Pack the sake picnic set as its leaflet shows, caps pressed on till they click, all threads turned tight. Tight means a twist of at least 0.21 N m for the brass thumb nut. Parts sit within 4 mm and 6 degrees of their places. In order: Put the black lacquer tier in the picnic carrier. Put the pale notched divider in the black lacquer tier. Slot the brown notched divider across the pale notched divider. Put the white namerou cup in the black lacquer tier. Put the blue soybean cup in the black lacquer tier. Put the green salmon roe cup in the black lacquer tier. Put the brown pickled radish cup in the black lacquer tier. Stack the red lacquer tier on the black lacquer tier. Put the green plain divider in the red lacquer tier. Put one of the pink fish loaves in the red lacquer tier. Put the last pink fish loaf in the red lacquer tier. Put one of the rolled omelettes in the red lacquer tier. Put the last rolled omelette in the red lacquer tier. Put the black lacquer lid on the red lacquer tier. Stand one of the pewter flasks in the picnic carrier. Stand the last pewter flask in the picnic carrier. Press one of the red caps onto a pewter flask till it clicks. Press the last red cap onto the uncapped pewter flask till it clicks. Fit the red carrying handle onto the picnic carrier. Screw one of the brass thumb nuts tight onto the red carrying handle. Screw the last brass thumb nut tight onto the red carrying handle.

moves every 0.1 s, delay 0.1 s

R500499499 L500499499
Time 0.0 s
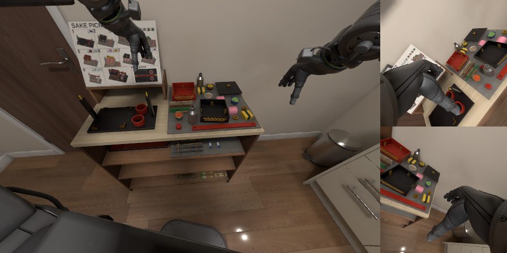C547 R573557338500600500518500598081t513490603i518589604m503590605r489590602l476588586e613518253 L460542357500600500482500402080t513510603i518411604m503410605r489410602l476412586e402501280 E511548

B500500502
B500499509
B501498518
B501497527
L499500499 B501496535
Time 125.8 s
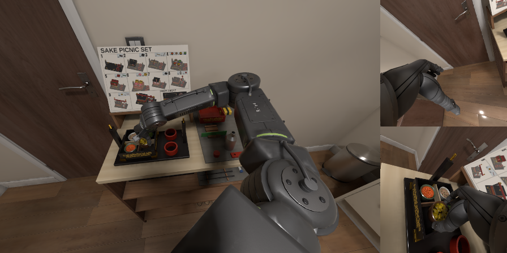C542 R448608344500600500420500560031t513510604i512568605m505537553r491535547l482535543e540550347 L371544243500600500568500426080t513510603i518411604m503410605r489410602l476412586e405519154 E458543

R501522500
R501520500
R501514499
hold
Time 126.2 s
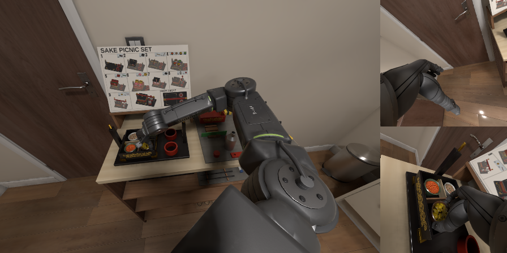C542 R448616344500600500420500560031t513510604i512568605m505537553r491535547l482535543e539554347 L371544243500600500568500426080t513510603i518411604m503410605r489410602l476412586e405519154 E458543

hold
hold
R501500500500501500500t500512499i501488499r500501500
Rt500504500i501496500
Rt500499500i500501500r500499500
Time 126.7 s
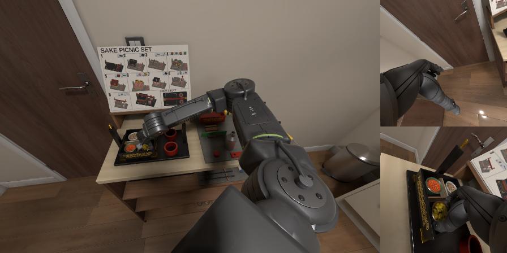C542 R448617344500600500420500560031t513509604i512569605m505537553r491536547l482535543e539555347 L371544243500600500568500426080t513510603i518411604m503410605r489410602l476412586e405519154 E458543

Rt500499500i500501500r500499500
Rt500498500i500502500
Rt500498500i500502500
R501497499t500497500i500503500
R501494499m500500501r500500501l500499501
R501485499m500499503
R501476499m500499504r500500502l500500502e501486499
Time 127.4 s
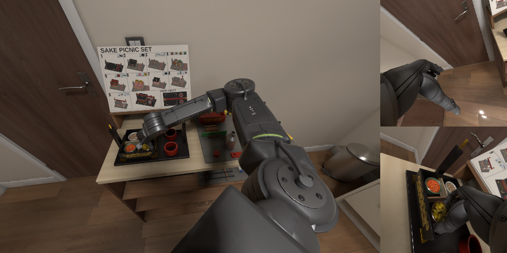C542 R448616344500600500421500561037t512505604i512573605m505537553r491535548l482535543e539555347 L371544243500600500568500426080t513510603i518411604m503410605r489410602l476412586e405519154 E458543

R501473500m500500505l500500503
R501475500m500500505r500499505l500499502
R501483500m500500505l501498503
Rr500500503l501498503
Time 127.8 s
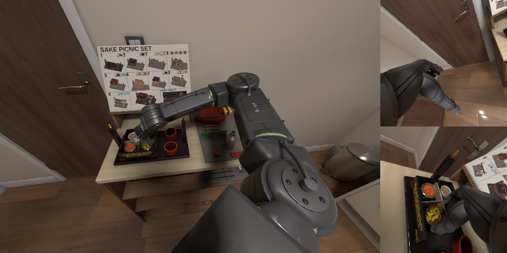C542 R448607344500600500421500561038t513504604i512573605m505537559r491534550l481534546e540550347 L371543243500600500568500426080t513510603i518411604m503410605r489410602l476412586e406518155 E458543

Rt500501500m500500502r500500502l501499503
Rr500500502
hold
Rl500500501
Rt500499500i501501500m500500501
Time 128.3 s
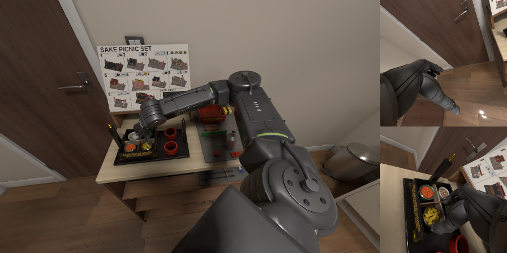C542 R448605344500600500421500561037t513505604i512573605m505536562r492534555l482532549e540549347 L371543243500600500568500426080t513510603i518411604m503410605r489410602l476412586e406518155 E458543

Rt500496501i502505501m500501510
Rt500491500i504508500m499512529
Rt500487499i505512499m499537540
Rt500489498i505509499m500549531
Ri504506499m501540514
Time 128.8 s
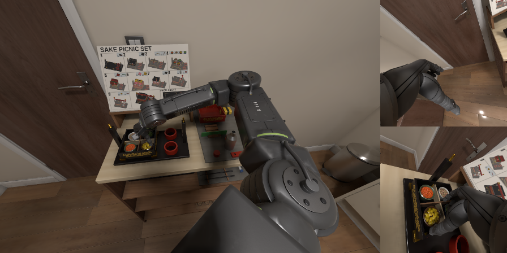C542 R448605344500600500421500561055t513497605i516582605m504547591r492534555l482532550e540549347 L371543243500600500568500426080t513510603i518411604m503410605r489410602l476412586e406518155 E458543

Rt500497499i502503499m501522501
Rm501509500
hold
hold
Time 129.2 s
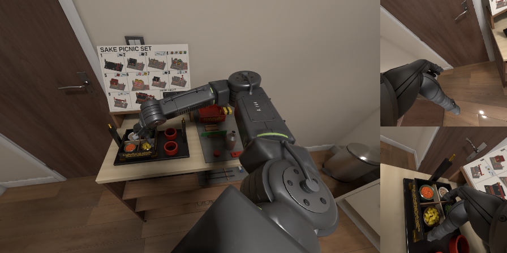C542 R448605344500600500421500561081t512490603i520588604m505588605r492534555l482532550e540549347 L371543243500600500568500426080t513510603i518411604m503410605r489410602l476412586e406518155 E458543

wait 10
R504489508502503501500t500505501i500496501m500498499
R509478519505506501500t500512502i500488502m500492500
R517470532508510502500t500516501i500484501m500488500
R525469542511513502500t500514500i500487500m500488500
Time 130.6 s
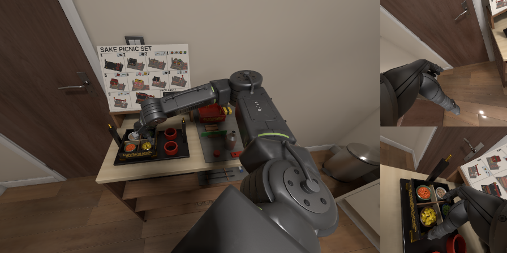C542 R449601348499600503423498564073t512497604i520581606m505585605r492534555l482532550e543547346 L371543243500600500568500426080t513510603i518411604m503410605r489410602l476412586e406518155 E458543

R533470547512514502500t500511500i500490500m500488500
R539472547512514502500t500511500i500489500m500488500e534497493
R545474545511513502500t500510500i500488500m500488500e538497490
R549477542510513502500i500489500m500488500
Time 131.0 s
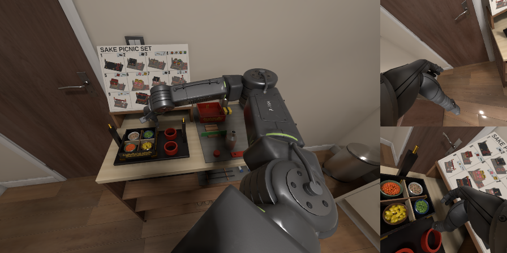C542 R458593361498599515433488573047t512510605i520568606m505572605r492534555l482532550e551546345 L371543243500600500568500426080t513510603i518411604m503410605r489410602l476412586e405519155 E458543

R553480538510512502500i500494500m500489500
R556483535510512502500t500503500i500496500m500495500
R559487532510512502500t500503500m500496500
R562492529510512502500t500504500
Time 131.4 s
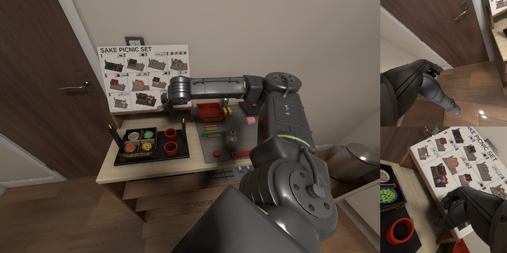C542 R475586376498597526444477580028t512517604i520558606m505559605r492534555l482532550e565548340 L371544243500600500568500426080t513510603i518411604m503410605r489410602l476412586e405519154 E458543

R563498525510512502500t500501500i500499500
R564504522510513502500t501506499i500497499m500496499r500500499l500501499
R563512519511513502500t500501500i500499500m500499500r500500501l500501500
R563519517511513502500t500501500i500501500
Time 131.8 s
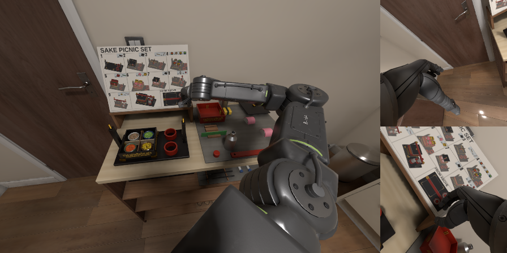C542 R496584385500593537457466584022t513521604i520556605m505556605r492534555l482533550e580554331 L371543243500600500568500426080t513510603i518411604m503410605r489410602l476412586e405519155 E458543

R559528515511514502500m500502500r500500501
R555535513511514502500e523513473
R545540510510513502500
R535541507509510502500
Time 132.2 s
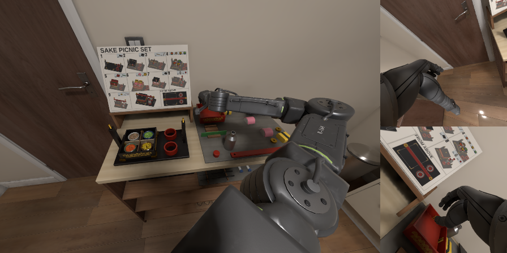C542 R516592392504588548471455584022t513522604i520556605m505557605r492534556l482533550e591558321 L371543243500600500568500426080t513510603i518411604m503410605r489410602l476412586e405519155 E458543

R521537504506507501500
R511531501
R504519499
hold
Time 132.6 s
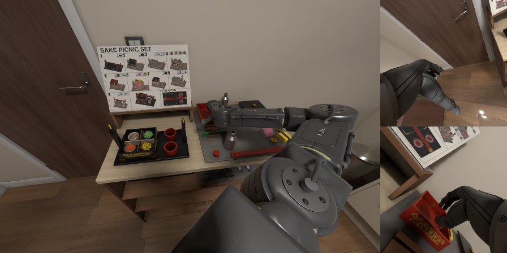C542 R525606394508583555480447583022t513522604i520557605m505557605r492534556l482533550e593560319 L371543243500600500568500426080t513510603i518411604m503410605r489410602l476412586e405518155 E458543

hold
R500500499
hold
hold
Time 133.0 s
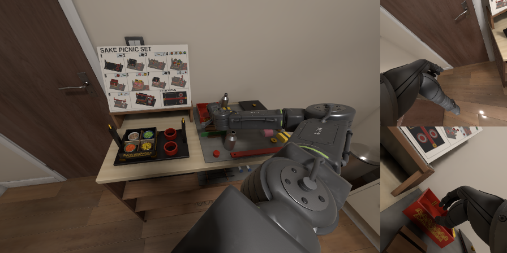C542 R526608394508583555480447583022t513522604i520557605m505557605r492534556l482533550e592560320 L371543243500600500568500426080t513510603i518411604m503410605r489410602l476412586e405519155 E458543

hold
R501510501
R501521502
R500528502
R500526501
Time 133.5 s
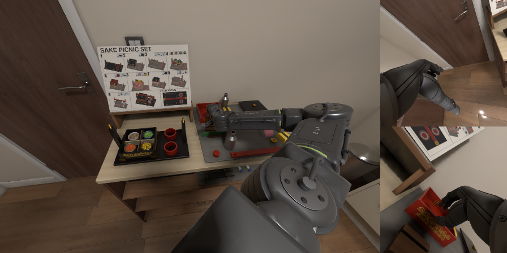C542 R526612395508583555480448583022t513522604i520557605m505557605r492534556l482533550e591560322 L371543243500600500568500426080t513510603i518411604m503410605r489410602l476412586e405519155 E458543

R500518500
hold
hold
Rt500503500i500497500m500498500
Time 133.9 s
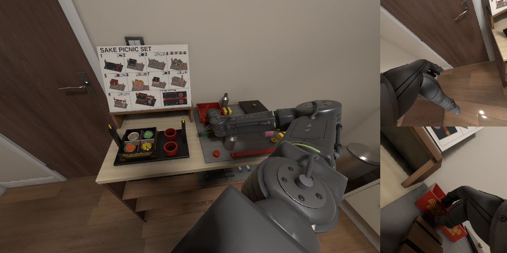C542 R526618395508583555480447583022t513522604i520557605m505557605r492534556l482533550e589560323 L371543243500600500568500426080t513510603i518411604m503410605r489410602l476412586e405519155 E458543

Rt500505500i500495500m500496500
Ri500495500m500496500
Rt500504500i500495500m500495500
Rt500504500i500495500m500495500
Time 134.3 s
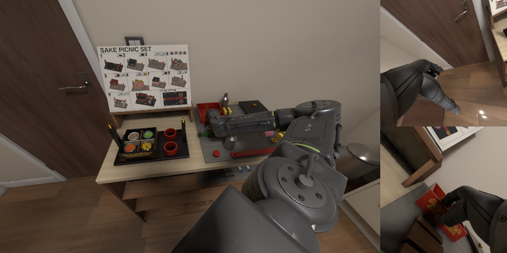C542 R526618395508583555480448583014t513526604i520552605m505553605r492534556l482533550e589560323 L371543243500600500568500426080t513510603i518411604m503410605r489410602l476412586e405519155 E458543

Rt500504500i500496500m500495500
Rt500504500i500497500m500496500
Rt500503499i500497499m500499499r500500499
Rt501510496i499494497m500497497r500500498l501500498
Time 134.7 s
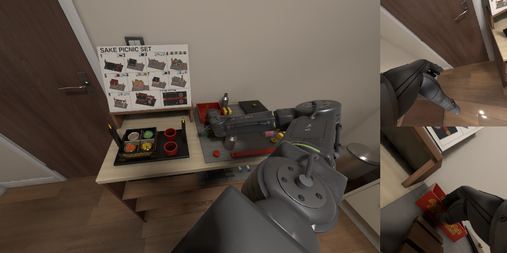C542 R525618395508583555480448583006t513530605i520548606m505548605r492534556l482533550e589560323 L371543243500600500568500426080t513510603i518411604m503410605r489410602l476412586e405519155 E458543

Rt502516493i498491496m499494496r500500497
hold
Rr500500498l500500498
R500499499500499500500t502515494i499492497m500493497r500500498
Rr500500498l500500498
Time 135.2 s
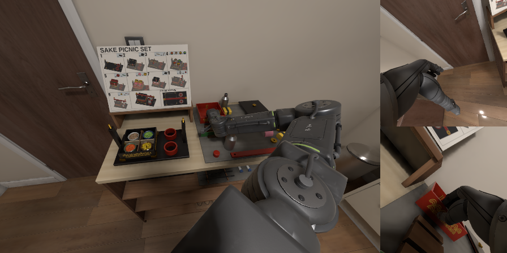C542 R525618395508584554480448583002t513532603i519547605m505548604r492534553l482533547e589560323 L371543243500600500568500426080t513510603i518411604m503410605r489410602l476412586e405519155 E458543

Rr500500498l500500498e501503497
R501488499
R501472499i498492497r500500498l500501498e510507487
R501454499e513508483
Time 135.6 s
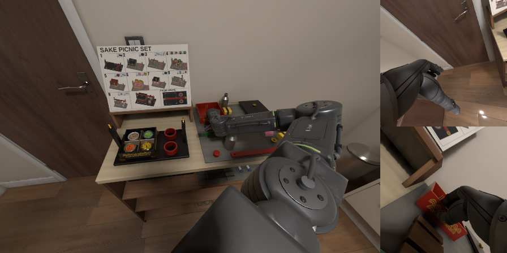C542 R525617395507584554480448583002t513532603i520546604m505547604r492534551l482533545e590560323 L371543243500600500568500426080t513510603i518411604m503410605r489410602l476412586e405518155 E458543

R501440497e513510482
R502433496i498493498m499491496r500501498l500501499
R503431496
R505430495500499500500
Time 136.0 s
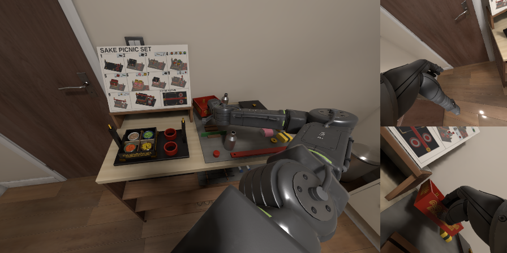C542 R526600395507584554480448583002t512532603i520546604m505548605r492534549l482535544e594563317 L371543243500600500568500426080t513510603i518411604m503410605r489410602l476412586e405519155 E458543

R507430494500497499500
R509431490499494499500
R512432486499490499500e505506491
R512439482499485499500t503514495i499494498m500492496r500501499e507509488
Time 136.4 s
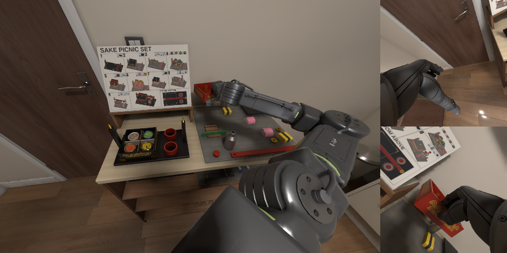C542 R528577393506584553477449583002t512532603i519546605m505548605r492534548l482535543e596563314 L371543243500600500568500426080t513510603i518411604m503410605r489410602l476412586e405519155 E458543

R512448477499481498500e508511486
R507462473499478498500e507510486
R500475470498477498500t503513495m499493496r500501500e505509488
R487487467498477498500t503512496i499495498e503507492
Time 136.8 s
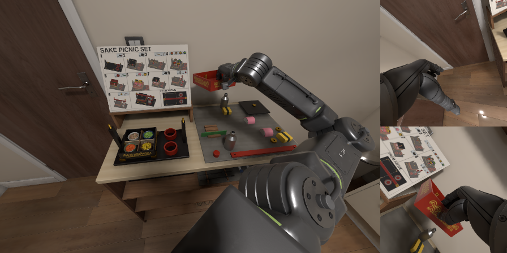C542 R531557385496586551457452577002t512532604i520546605m506548605r492535547l482535543e599567309 L371543243500600500568500426080t513510603i518411604m503410605r489410602l476412586e405518155 E458543

R472494463498479497500t503511496i499496498e501503499
R458500460497483497500
R448502461497489497500m499494496
R442504464497495497500t503512495i499495498m499493496
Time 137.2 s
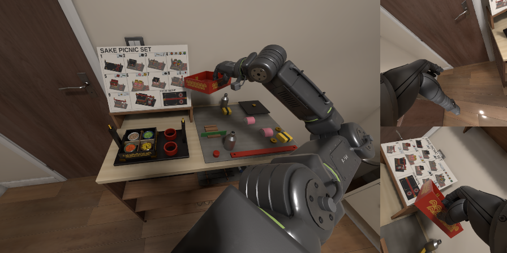C542 R523556374488587548440455567003t513531604i520546605m506548605r492536547l482535543e599568309 L371544243500600500568500426080t513510603i518411604m503410605r489410602l476412586e405519155 E458543

R439504467498500498500t503514494i499494497m499491495
R448503473499503499500t503515494i499493498
R464502481
R478501488500503500500
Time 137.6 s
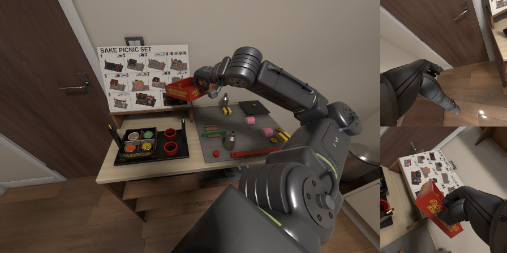C542 R504557363490589545437459566002t513532603i520546604m505548605r492536547l482535543e592558320 L371544243500600500568500426080t513510603i518411604m503410605r489410602l476412586e405519155 E458543

R486500492
R488500494500502500500
R487501493
R485501493499501500500e487489510
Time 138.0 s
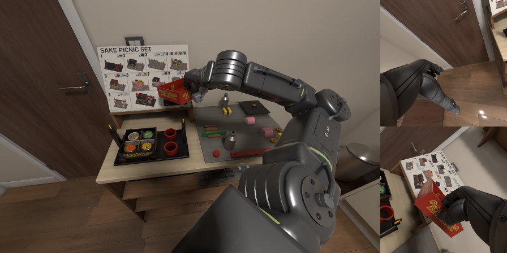C542 R498558360492589545439460568002t512532603i520546605m505548605r492536547l482535543e587553325 L371543243500600500568500426080t513510603i518411604m503410605r489410602l476412586e405519155 E458543

R487500494500502500500e488488509
R489500494e491477505 Le501499500
R490500494501502500500
R482501491500504500500e484455503
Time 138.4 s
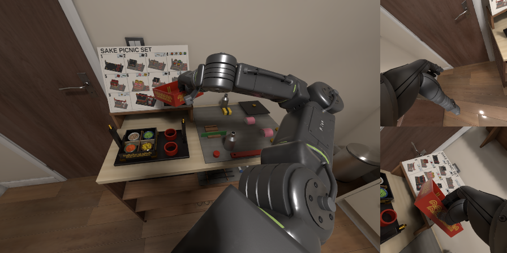C542 R493559358493589545440460570002t512532603i520546605m505548605r492536547l482535543e583550329 L371544243500600500568500426080t513510603i518411604m503410605r489410602l476412586e405519155 E458543

R467503485499508499500e462424505
R451508479499512498500e433401504
R441511475499514498500e408396496
R437515473499515498500e393410487
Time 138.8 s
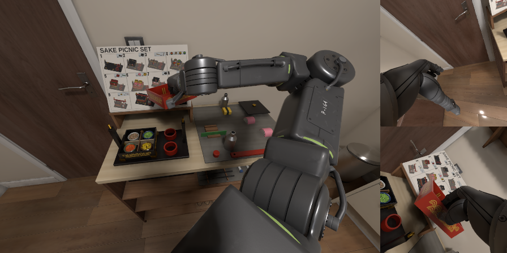C542 R483560354497590544445462574002t512532603i520546605m505548605r492536547l482535543e572528330 L371543243500600500568500426080t513510603i518411604m503410605r489410602l476412586e405518155 E458543

R437518473499515499500e387431478
R439522473498515499500t503514495e387453472
R441526474498515500500e390470465
R443531474498514500500e396483459
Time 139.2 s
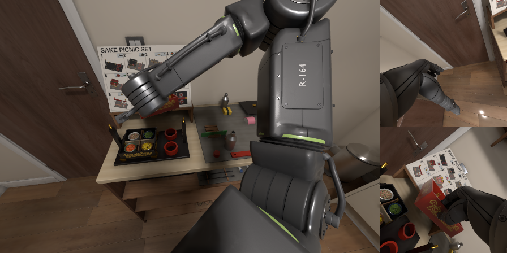C542 R460567345509590542461465585002t512532603i520545605m505548605r492536547l482535543e527499322 L371544243500600500568500426080t513510603i518411604m503410605r489410602l476412586e406518155 E458543

R446536475498513500500e406501464
R453540477498510500500e421517476
R463543482t503513495i498495498m500492496e439526488
R476542487499502500500
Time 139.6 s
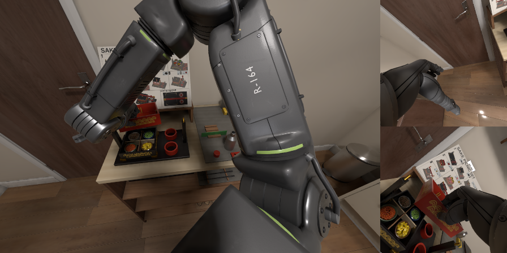C542 R444577338515591538473466590002t512532604i520545605m505548605r492536547l482535543e504499313 L371544243500600500568500426080t513510603i518411604m503410605r489410602l476412586e406518155 E458543

R487536493
R495527496
R499515498
hold
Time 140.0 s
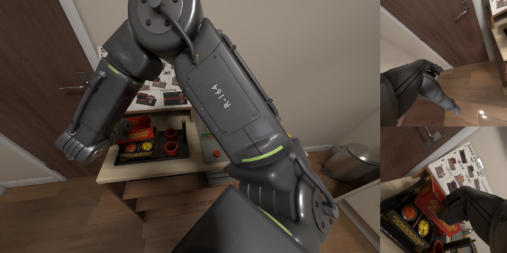C542 R438590335516591537475467591002t513532604i519546605m506548605r492536547l482535543e491507312 L372543243500600500568500426080t513510603i518411604m503410605r489410602l476412586e406518155 E458543

hold
hold
hold
hold
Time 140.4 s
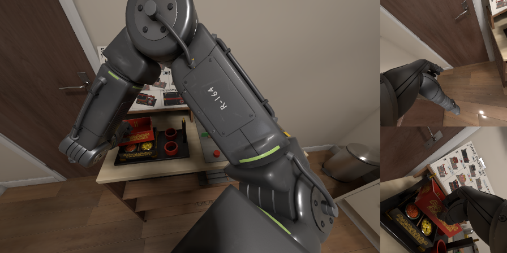C542 R437592334516591537474467591002t513532604i519546605m506548605r492536547l482535543e490508312 L372543243500600500568500426080t513510603i518411604m503410605r489410602l476412586e406518155 E458543

hold
R501499500501505498500
R501499500502509495500e485503487
R500500500502513493500e478502478
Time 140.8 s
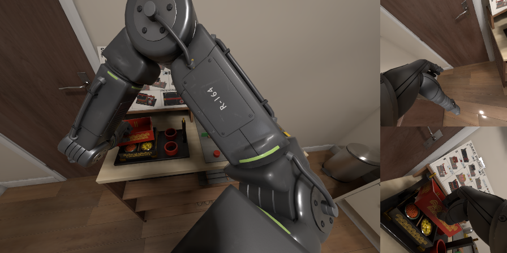C542 R437592334518591537476468592002t513532604i519546605m506548605r492536547l482535543e490508312 L372543243500600500568500426080t513510603i518411604m503410605r489410602l476412586e406518155 E458543

R500499500502513493500e477502473
R500499500502510495500
hold
hold
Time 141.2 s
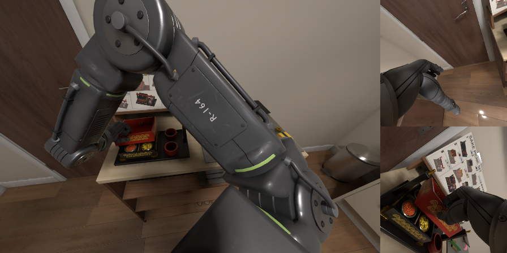C542 R438592335530589535487467593002t513532604i519546605m506548605r492536547l482535543e484509305 L372544243500600500568500426080t513510603i518411604m503410605r489410602l476412586e406518155 E458543

R502499500
Ri500496498m499491494
hold
hold
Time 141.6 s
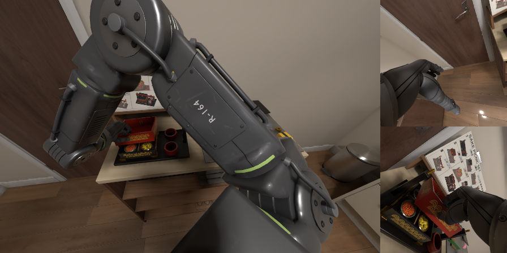C542 R437592335530588535487467594002t513532604i519546605m506548605r492536547l482535543e483509304 L372543243500600500568500426080t513510603i518411604m503410605r489410602l476412586e406518155 E458543

R501500500t503512496m499491495
R499501500e495502497
R498503500500501499500t502510497i499496499m499492496e493504496
R497504500e492505495
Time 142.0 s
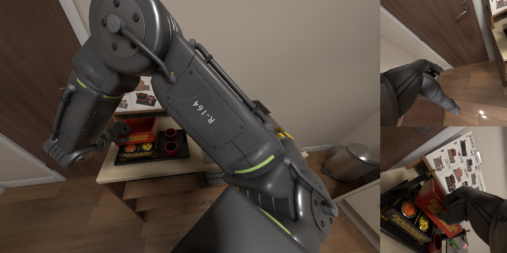C542 R437593335531588535487467594003t513532604i520546605m506548605r492536547l482535543e482510304 L372544243500600500568500426080t513510603i518411604m503410605r489410602l476412586e406518155 E458543

R497504501501501499500
R497504501
R498504500501501500500
R499504500
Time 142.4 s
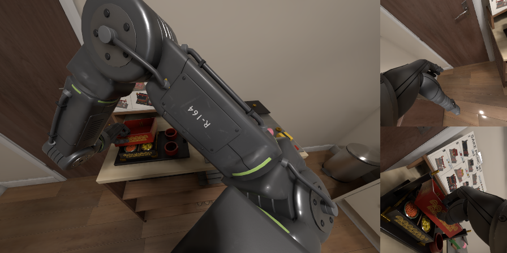C542 R436594335532588535488467594003t513531604i520546605m505548605r492536547l482535543e480511303 L372544243500600500568500426080t513510603i518411604m503410605r489410602l476412586e406518155 E458543

R500504501500500500500
R499503502500498500500
R499502503500497500500t502510497i500497499e500504506
R499502502501496500500e501504507
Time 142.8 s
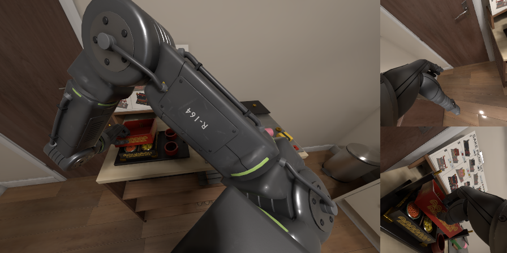C542 R435596335532588535487467594003t513531604i520546605m505548605r492536547l482535543e479512303 L372544243500600500568500426080t513510603i518411604m503410605r489410602l476412586e406518155 E458543

R500503501
R500504500500498501500i499497499m499493496
R501505500
R501506499500500501500
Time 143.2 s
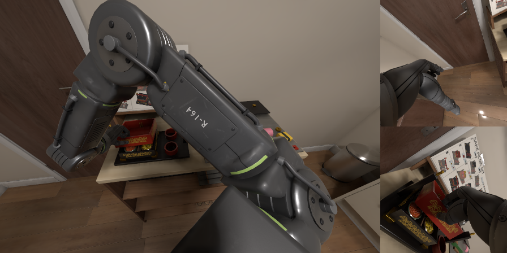C542 R434597336530588536485467593003t513531604i520546605m505547604r492536547l482535543e479514305 L372544243500600500568500426080t513510603i518411604m503410605r489410602l476412586e406518155 E458543

R502507499
R502507499500501501500
R502506499
R502506499
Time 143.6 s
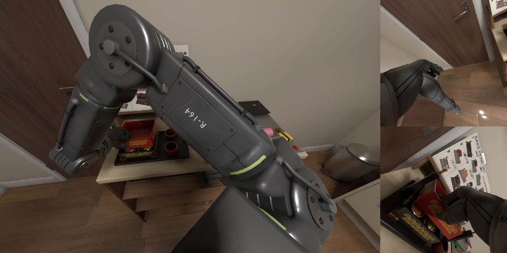C542 R434599335530588536485467593003t512531604i519545605m504547604r492536547l482535543e479515306 L372544243500600500568500426080t513510603i518411604m503410605r489410602l476412586e406518155 E458543

R502506499501500501500
R502506499
R502506499500501501500
R501506499500501501500
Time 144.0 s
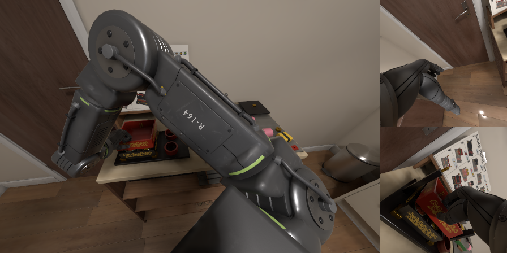C542 R435601334529589536486466593002t512531604i519545605m504546604r492536547l482535543e478516305 L372544243500600500568500426080t513510603i518411604m503410605r489410602l476412586e406518155 E458543

R502506499
R502506498500501501500t503512495i500499499m500495497
R502505499
R502503499500501501500
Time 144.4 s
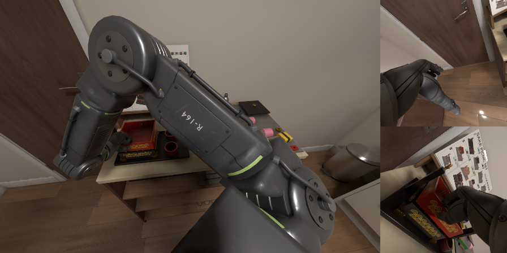C542 R435604333529589536487467593002t513531604i520545604m504546604r492536547l482535543e477517306 L372544243500600500568500426080t513510603i518411604m503410605r489410602l476412586e406518155 E458543

Rt502510496
R503501500500501501500
R503501500500502501500
hold
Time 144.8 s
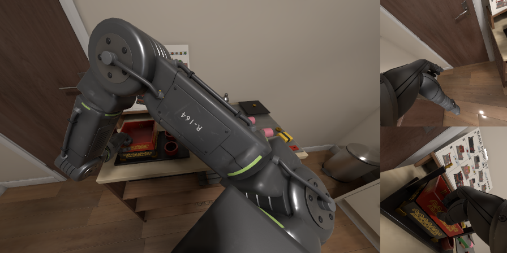C542 R435604333528589535488467594002t513532603i520546604m504547604r492536547l482535543e477518306 L372544243500600500568500426080t513510603i518411604m503410605r489410602l476412586e406518155 E458543

R502500499500502500500
R502501498
R501502498
hold
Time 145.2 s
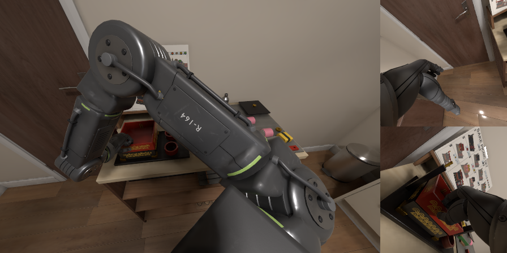C542 R436605333529589535490467594002t513532603i520546604m504547604r492536547l482535543e477518305 L372544243500600500568500426080t513510603i518411604m503410605r489410602l476412586e406518155 E458543

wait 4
Rt501509497i499497499
hold
hold
R502499499
R502497499e500498497
R501496500e500497497
Re499498497
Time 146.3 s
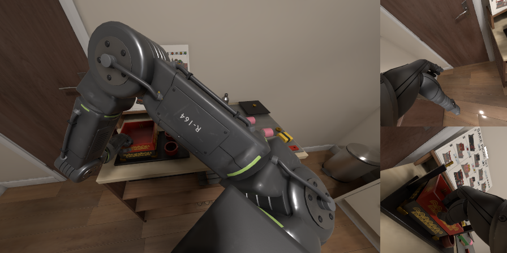C542 R436605332529589535490467594002t512532603i519546604m504547604r492536547l482535543e477518305 L372544243500600500568500426080t513510603i518411604m503410605r489410602l476412586e406518155 E458543

R500498500
R500499500
R500500500
R501501500
